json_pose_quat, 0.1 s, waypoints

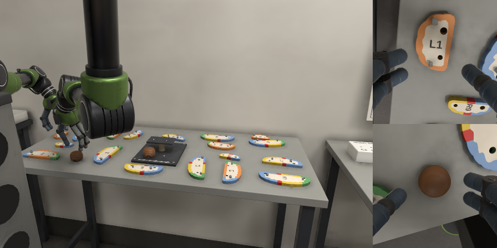R 399 105 65, 14 -5 -99, -25 -97 1, 62, tips 0 -40 145, 12 39 146, -12 39 146. L 592 316 52, 0 1 -100, 14 -99 -1, 59, tips 0 38 145, 12 -37 146, -12 -37 146. Base. Camera -421 -483 452, 93 19 -32, 20 -98 0
{"right": {"position": [0.399, 0.105, 0.065], "rotation": [0.014, 0.990, -0.125, 0.070], "gripper": 0.062, "thumb": [0.000, -0.040, 0.145], "index": [0.012, 0.039, 0.146], "middle": [-0.012, 0.039, 0.146]}, "left": {"position": [0.592, 0.316, 0.052], "rotation": [0.003, -0.998, -0.068, 0.001], "gripper": 0.059, "thumb": [0.000, 0.038, 0.145], "index": [0.012, -0.037, 0.146], "middle": [-0.012, -0.037, 0.146]}, "base": [0.000, 0.000, 0.000]}

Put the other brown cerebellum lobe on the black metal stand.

{"right": {"position": [0.400, 0.107, 0.037], "rotation": [0.013, 0.989, -0.124, 0.082], "gripper": 0.060, "thumb": [0.000, -0.038, 0.145], "index": [0.012, 0.037, 0.146], "middle": [-0.012, 0.037, 0.146]}, "left": {"position": [0.608, 0.319, 0.050], "rotation": [0.000, -0.997, -0.073, 0.001], "index": [0.012, -0.038, 0.146], "middle": [-0.012, -0.037, 0.147]}}
